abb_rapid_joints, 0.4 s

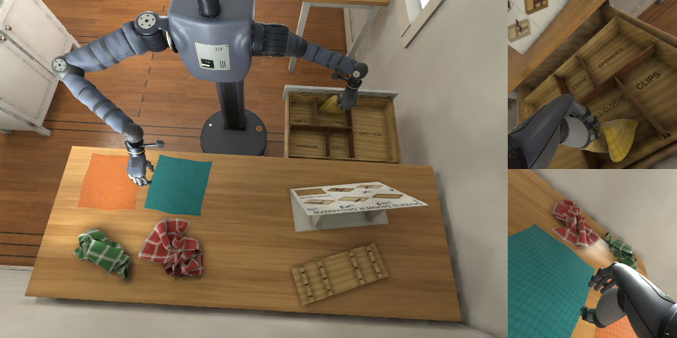R joints 84 61 -105 114 39 -57 76, 540 -267 217, 3 0 -100, 100 -6 3, 39, tips 15 20 125, 21 73 125, 4 74 125, -13 74 122, -28 76 109. L joints -44 20 75 100 63 -90 -56, 47 611 128, -34 -1 -94, -94 -2 34, 0, tips 14 -37 125, 22 -50 125, 3 -51 127, -12 -47 122, -28 -49 109. Torso joints 745. Base. Camera 788 196 1202, -30 -1 -95, -7 100 1
T_ROB_R: MoveAbsJ [84.0,61.3,-105.4,114.1,39.1,-56.8,76.3], vmax, fine, tool0;
T_ROB_R: g_MoveTo 38.5;
T_ROB_R: Set_thumb [15.4,19.9,124.5];
T_ROB_R: Set_index [21.2,72.9,125.4];
T_ROB_R: Set_middle [3.9,73.8,125.2];
T_ROB_R: Set_ring [-12.5,73.6,121.5];
T_ROB_R: Set_little [-27.8,75.6,109.3];
T_ROB_L: MoveAbsJ [-44.1,20.1,74.7,99.6,62.7,-89.8,-55.5], vmax, fine, tool0;
T_ROB_L: g_MoveTo 0.0;
T_ROB_L: Set_thumb [13.7,-36.6,125.2];
T_ROB_L: Set_index [21.6,-49.7,125.5];
T_ROB_L: Set_middle [3.5,-51.4,126.6];
T_ROB_L: Set_ring [-12.4,-46.8,121.9];
T_ROB_L: Set_little [-28.0,-48.5,108.7];
Set_torso [744.7];
Set_base [0.0,0.0,0.0];

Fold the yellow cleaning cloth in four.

T_ROB_R: MoveAbsJ [84.1,61.4,-105.4,114.2,39.1,-56.9,76.3], vmax, fine, tool0;
T_ROB_R: g_MoveTo 38.0;
T_ROB_R: Set_thumb [15.3,20.1,124.5];
T_ROB_R: Set_index [21.2,73.0,125.4];
T_ROB_R: Set_middle [3.9,73.4,124.4];
T_ROB_R: Set_ring [-12.7,73.5,121.5];
T_ROB_R: Set_little [-27.7,75.4,109.5];
T_ROB_L: MoveAbsJ [-39.7,20.6,69.4,95.9,57.9,-86.5,-55.7], vmax, fine, tool0;
T_ROB_L: Set_thumb [16.6,-55.2,118.6];
T_ROB_L: Set_index [20.0,-39.7,121.7];
T_ROB_L: Set_middle [4.3,-45.0,123.3];
T_ROB_L: Set_ring [-12.4,-47.5,121.7];
T_ROB_L: Set_little [-27.9,-48.4,108.7];
